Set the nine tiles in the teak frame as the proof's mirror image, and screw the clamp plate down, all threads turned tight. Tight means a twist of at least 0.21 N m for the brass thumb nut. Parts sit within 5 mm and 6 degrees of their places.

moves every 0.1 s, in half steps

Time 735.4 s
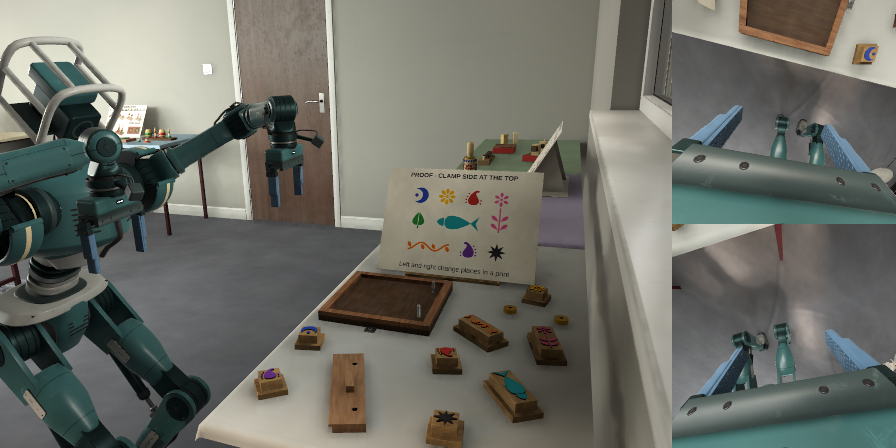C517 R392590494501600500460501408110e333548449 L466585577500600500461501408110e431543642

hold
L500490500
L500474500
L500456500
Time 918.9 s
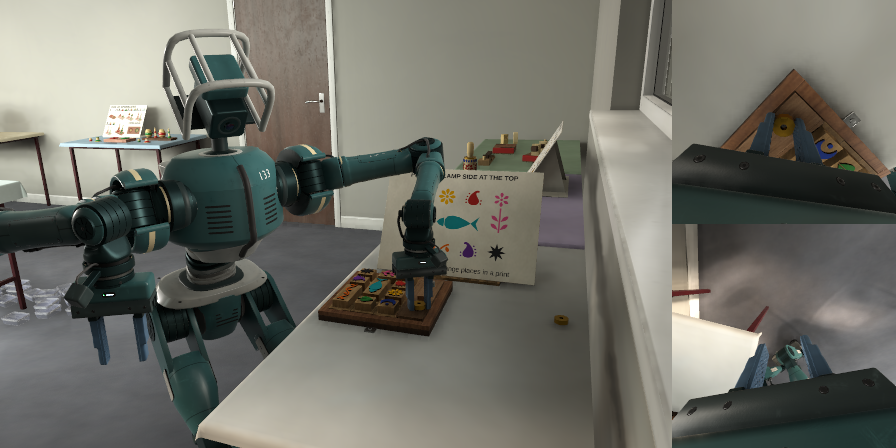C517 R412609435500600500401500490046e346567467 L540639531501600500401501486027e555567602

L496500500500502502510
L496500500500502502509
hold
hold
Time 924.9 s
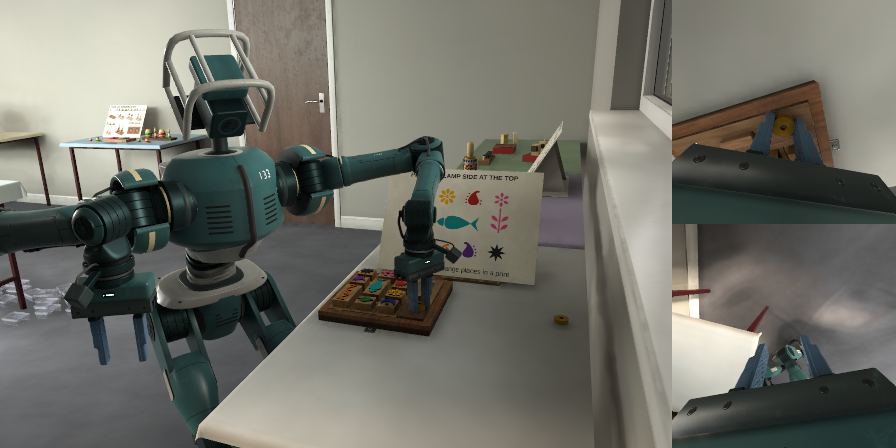C517 R412609435500600500401500490046e346567467 L540639531501600500414501449027e555566602

L494502500500604502500
L496502500502566502500
L496502500502524502500
hold
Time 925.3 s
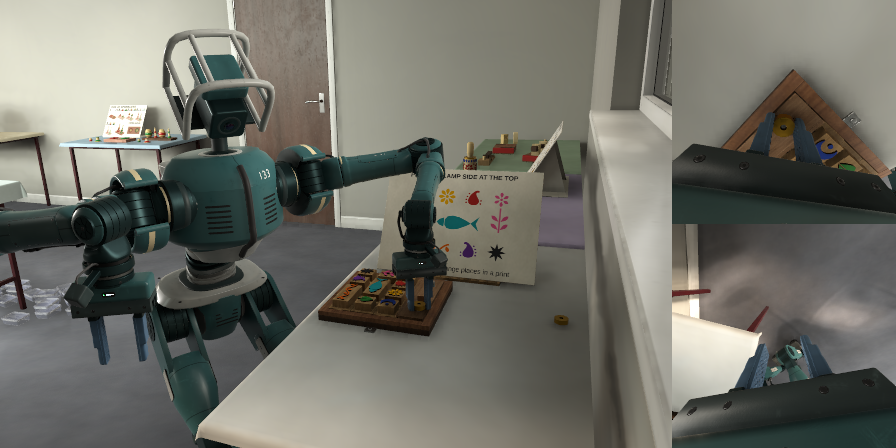C517 R412609435500600500401500490046e346567467 L540639531501600500401501487027e555567602

hold
L496502502500500502510
L496502502500500502509
L498500500
hold
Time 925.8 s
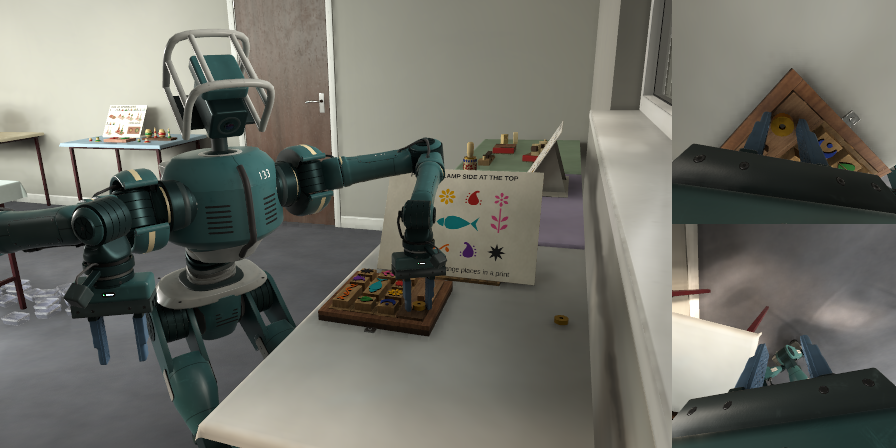C517 R412609435500600500401500490046e346567467 L539640531500600500401500487036e555567602

L500500500500474500500
L500500500502430500500e500494498
L500500500502398500500
L500500500500390500500
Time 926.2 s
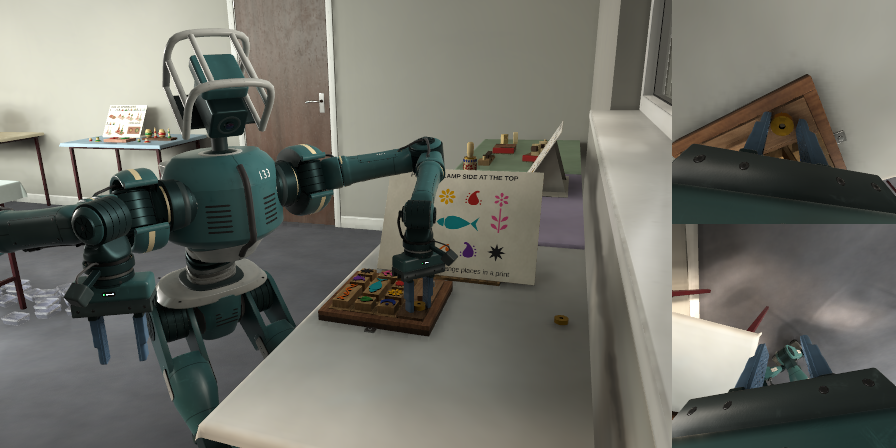C517 R412609435500600500401500490046e346567467 L540639531500600501417500445036e555566602

L500500500500388500500e500498502
L500500500500388500500
L500500500500388500500
L500500500502388500500e500494500
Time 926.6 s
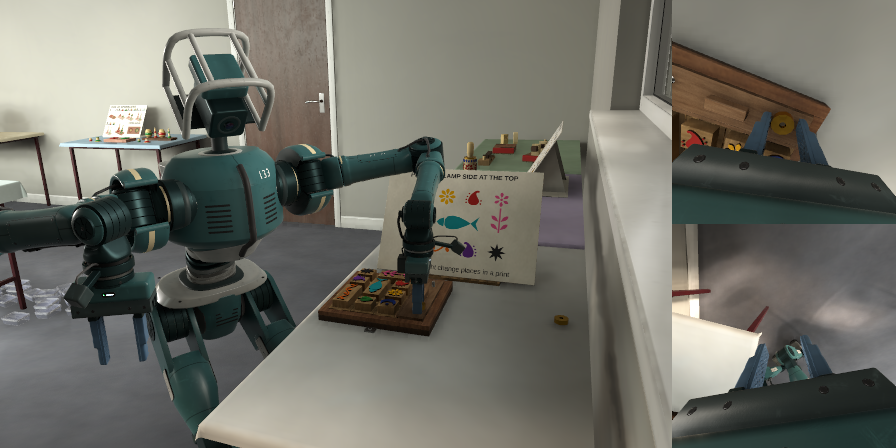C517 R412609435500600500401500490046e346566467 L540640531500600500486500401036e555566602

L500500500502390500500
L500500500500390500500
L500500500500388500500e498494498
L500500500500388500500
